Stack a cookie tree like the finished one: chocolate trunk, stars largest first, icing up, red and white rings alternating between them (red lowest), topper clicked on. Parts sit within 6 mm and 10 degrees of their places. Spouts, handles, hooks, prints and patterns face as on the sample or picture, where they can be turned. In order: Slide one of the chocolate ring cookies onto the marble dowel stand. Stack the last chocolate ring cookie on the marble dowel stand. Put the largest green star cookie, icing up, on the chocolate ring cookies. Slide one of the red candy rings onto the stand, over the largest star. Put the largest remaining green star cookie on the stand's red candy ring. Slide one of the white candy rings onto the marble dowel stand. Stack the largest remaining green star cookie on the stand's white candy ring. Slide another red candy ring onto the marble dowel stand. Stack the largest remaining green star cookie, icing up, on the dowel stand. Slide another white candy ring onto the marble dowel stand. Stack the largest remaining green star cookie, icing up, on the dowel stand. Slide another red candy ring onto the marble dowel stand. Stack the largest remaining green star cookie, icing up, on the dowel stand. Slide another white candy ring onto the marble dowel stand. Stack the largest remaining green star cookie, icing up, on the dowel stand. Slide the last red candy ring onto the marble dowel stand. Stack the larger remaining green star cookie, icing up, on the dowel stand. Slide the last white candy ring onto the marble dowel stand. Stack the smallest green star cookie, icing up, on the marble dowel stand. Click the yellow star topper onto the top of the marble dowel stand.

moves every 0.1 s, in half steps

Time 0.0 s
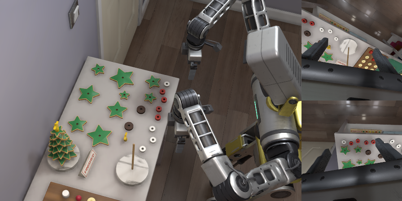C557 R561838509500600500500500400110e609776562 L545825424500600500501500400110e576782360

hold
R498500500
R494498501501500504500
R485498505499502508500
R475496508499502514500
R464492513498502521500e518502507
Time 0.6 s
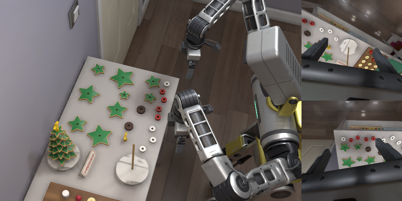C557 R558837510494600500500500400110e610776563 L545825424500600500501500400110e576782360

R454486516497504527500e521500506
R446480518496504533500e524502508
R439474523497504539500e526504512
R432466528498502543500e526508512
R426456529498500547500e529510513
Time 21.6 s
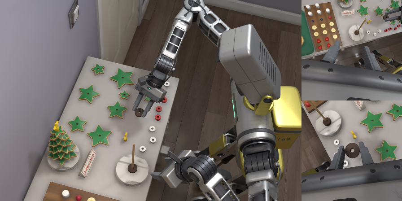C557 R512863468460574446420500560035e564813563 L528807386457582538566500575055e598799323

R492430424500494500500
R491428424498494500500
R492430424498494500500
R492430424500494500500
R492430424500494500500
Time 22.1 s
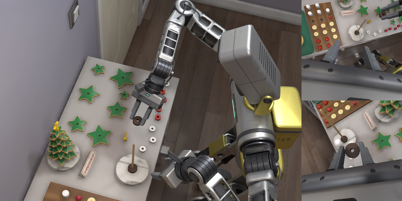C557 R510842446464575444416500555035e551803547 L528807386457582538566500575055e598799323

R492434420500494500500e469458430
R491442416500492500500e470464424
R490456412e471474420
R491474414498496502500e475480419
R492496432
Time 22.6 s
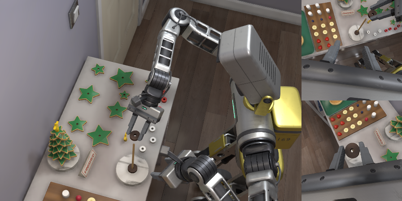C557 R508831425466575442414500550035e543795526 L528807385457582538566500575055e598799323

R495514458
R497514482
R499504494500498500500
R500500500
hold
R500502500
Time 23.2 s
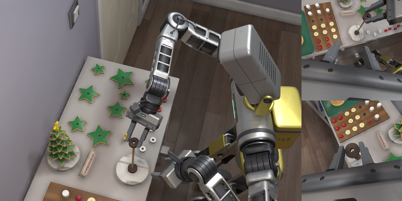C557 R507833419467574442413500549035e541795521 L528807385457582538566500575055e598799323

R500510500
R502520500
R500526500
R500532500
R500548500500502500497
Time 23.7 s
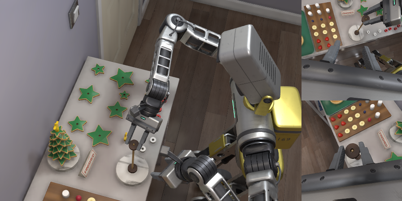C557 R507838419467574442413500549035e540798521 L528807385457582538566500575055e598799323

R500566500500502500496
R500578500500500500509
R500580500
R502580500e493534497
R502580500
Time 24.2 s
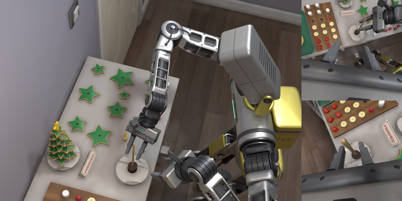C557 R507858419466574442413500550034e538807521 L528807386457582538566500575055e598799323

R500572500
R500542500
R500512500
hold
R500500500500500500540
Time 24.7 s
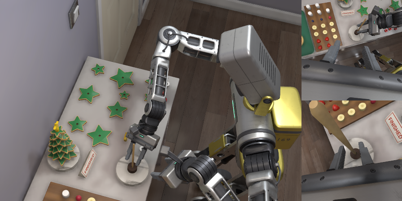C557 R507868419466574442413500550034e537812520 L528807385457582538566500575055e598799323

R500500500500500500540
R500500500500500500540
R500500500500500500540
hold
hold
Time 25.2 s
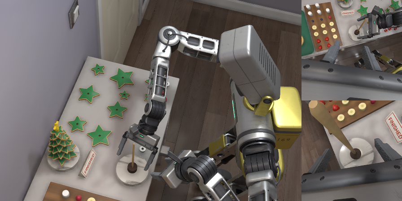C557 R507868419466574442413500550106e537813520 L528807385457582538566500575055e598799323

R500498502
R506484509
R512468520
R519466547
R524474577
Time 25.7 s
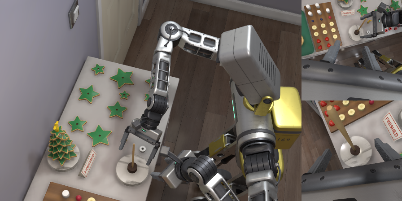C557 R509864422466574442413500550106e539810526 L528807385457582538566500575055e598799323

R513488595e536490589
R496502602500502500500e545494592
R486510604
R484514604
R482512603500502498500
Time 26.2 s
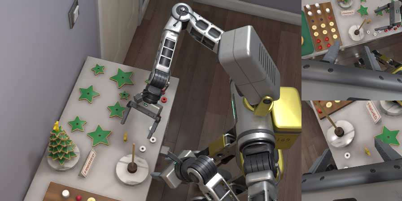C557 R509863451465574442414499551106e552810550 L528807385457582538566500575055e598799323

R482514603
R482512603502502500500e560512560
R482512605e563510556
R482512605e561516548
R482512603500502500500e560518542
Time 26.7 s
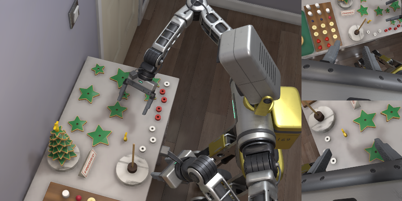C557 R504866480465574443415500552106e568814566 L528807385457582538566500575055e598799323

R484512602e555512533
R484512602e550514528
R482512603
R482514603502502500500
R483520597
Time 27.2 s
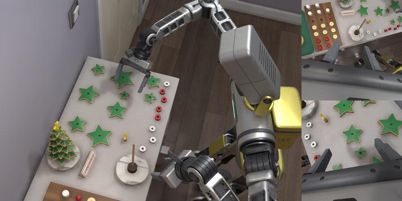C557 R500870508464574443415500553106e582818574 L528807386457582538566500575055e598799323

R485530586
R487544573
R491554563
R492552546
R493542532
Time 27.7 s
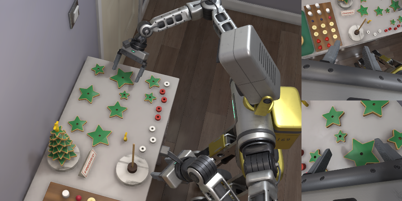C557 R497880526464574444416500554106e584822575 L528807386457582538566500575055e598799323

R497524515
hold
hold
hold
hold
R500516502500502500497
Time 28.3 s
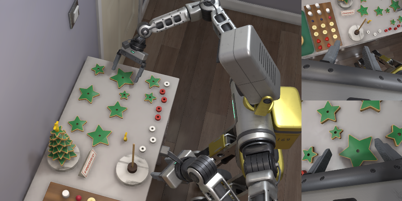C557 R496884528464574444416500554106e584823575 L528807385457582538566500575055e598799323

R500530502500502500496
R500536500500500500497
R500532498
R500518500500500500497
R500506500
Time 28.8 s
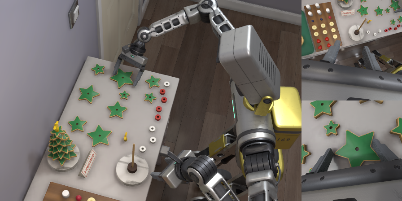C557 R496892528464574444416500554097e582825574 L528807385457582538566500575055e598799323

R500500500500500500497
hold
R500500500500500500497
hold
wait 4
R500480500
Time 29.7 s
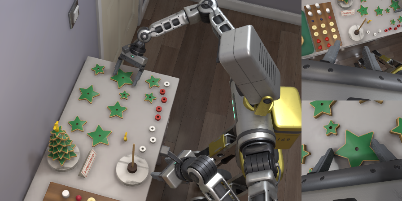C557 R496892528464574444416500554093e582825574 L528807385457582538566500575055e598799323

R501458494
R503438471500498500500e507476505
R507432446500496500500e500474502
R509434427500496500500e494478499
R511442417500494500500e487484494
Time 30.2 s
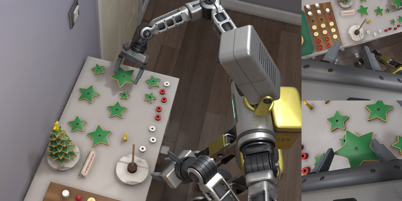C557 R498877518465575443415500553093e583820574 L528807385457582538566500575055e598799323

R510444411500494500500e478482490
R510446411500494500500e471480487
R512446410498494500500e467480484
R512444410498494500500e464476480
R511446413500494500500
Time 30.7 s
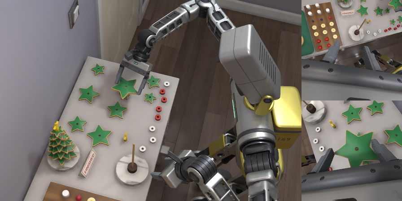C557 R501861494468574441412500548093e575814571 L528807386457582538566500575055e598799323

R511446413500494500500
R512444410498494500500
R513444412500494500500
R511444413500494500500
R510446411e455458451
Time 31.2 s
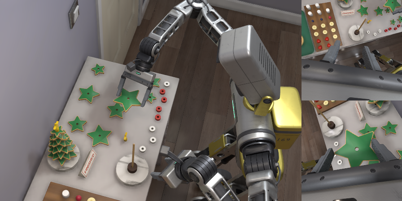C557 R504847470471574440410500543093e563806561 L528807385457582538566500575055e598799323

R510446411498494500500e458454447
R511446413500494500500
R512452410500492500500
R514456406498492500500
R511466403498494500500
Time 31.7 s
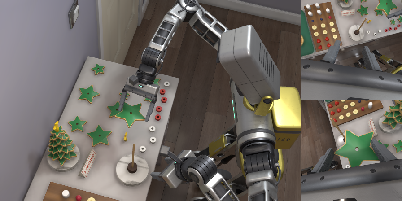C557 R507834448475575438407500538093e552796545 L528807385457582538566500575055e598799323

R511476401500496500500
R513488400500496500500
R512500406498496500500
R510510429498496500500e483490440
R506518456
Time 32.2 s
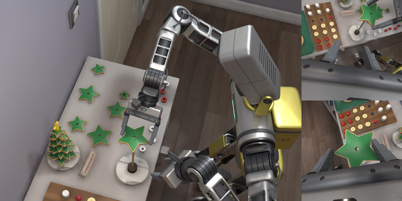C557 R510831421478574437406501534093e544791524 L528807385457582538566500575055e598799323

R503512481
hold
hold
hold
R500510500
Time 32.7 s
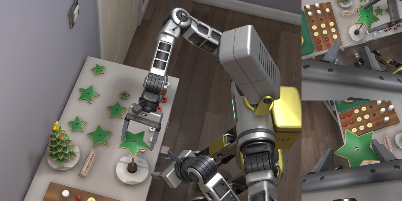C557 R510833418478574437406500533093e543791522 L528807386457582538566500575055e598799323

R500522500
R498534502
R498542502
R500558500
R502576500
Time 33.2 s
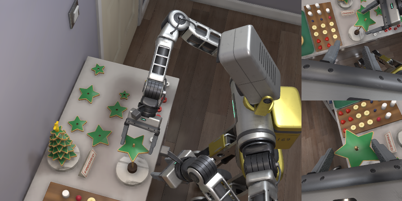C557 R510843418478574437406500534093e542795522 L528807385457582538566500575055e598799323

R500586500
R500590500
R500590500e490530488
R500588500500500500497e489532486
R500582500500500502496
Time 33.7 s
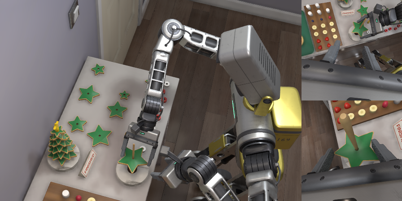C557 R510867418478574436406500533093e539804520 L528807385457582538566500575055e598799323

R500578500500500500508
R500560500
R500538500
R500518502
hold
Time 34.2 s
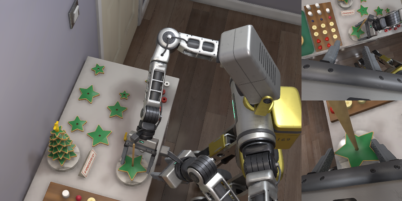C557 R510881418478574436406500533092e537812518 L528807385457582538566500575055e598799323

R500500500
hold
R500500500502500500514
hold
hold
hold
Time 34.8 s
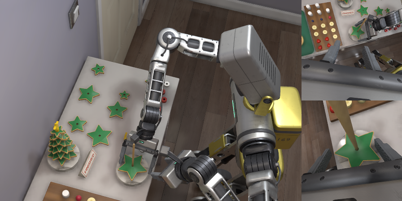C557 R510881418478575437406500533106e537812518 L528807385457582538566500575055e598799323

R500496500
R501478504
R503462508
R503470508
hold
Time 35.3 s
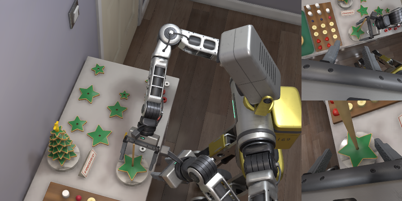C557 R511875420478575437406500533106e538808520 L528807386457582538566500575055e598799323

hold
hold
R510470533498500500460e514470534
R522444567498500500460e529456570
R532456590500500500460
R536486597500500500472
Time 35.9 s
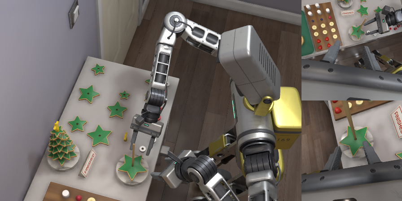C557 R515867431478574437406500534052e543802532 L528807386457582538566500575055e598799323

R536504601
R539510603e560502597
R539512605502500500500
R539514603
R538522597
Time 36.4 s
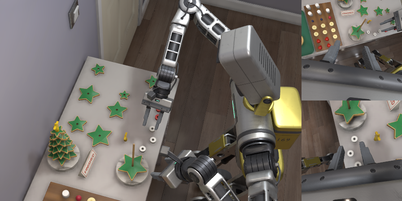C557 R525869459477574437406500534038e560804558 L528807385457582538566500575055e598799323

R534532589
R528548576
R523558561e556544541
R518554545e544542529
R512542532e532536519
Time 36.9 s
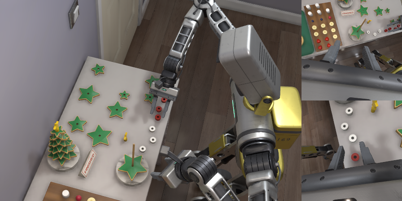C557 R532881478477574437406500534038e577815572 L528807386457582538566500575055e598799323

R505524515e516522509
R501508506e504506501
Re500498500
hold
R500502500500500500497
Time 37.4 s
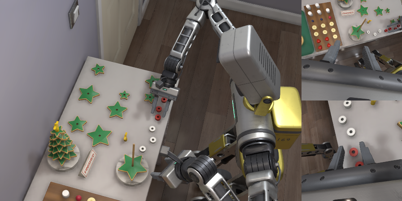C557 R533884480477574437406500534038e579818573 L528807385457582538566500575055e598799323

R500516498500500500496
R500530498
R500534500500500500497
R500530500
R500518500500500500497
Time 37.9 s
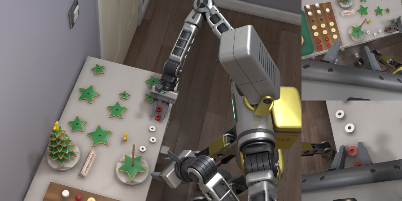C557 R533891480477574437406500534031e577820572 L528807386457582538566500575055e598799323

hold
R500500500500500500497
hold
R500498500500500500497
hold
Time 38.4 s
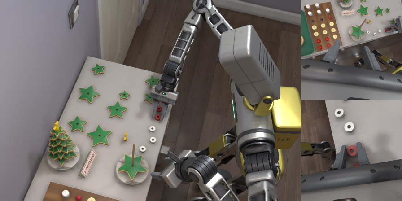C557 R533892480477574437406500534024e577820572 L528807385457582538566500575055e598799323

hold
R500500500500500500496
R500500500500500500509
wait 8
R500478498
R499452494
R490430475e488472492
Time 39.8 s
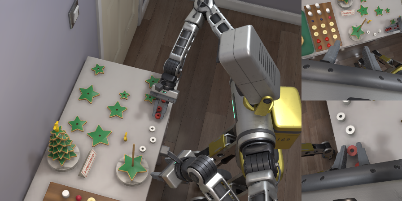C557 R533887479477574437406500534024e578819572 L528807386457582538566500575055e598799323

R479418453e464462480
R472418436
R471420428
R470422426
R470422426
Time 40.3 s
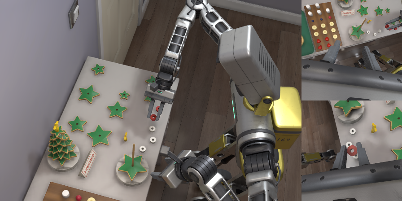C557 R526865463478575437406500534024e564808563 L528807386457582538566500575055e598799323

R469422426e449450442
R469422426
R469422426
R470422426
R468424424
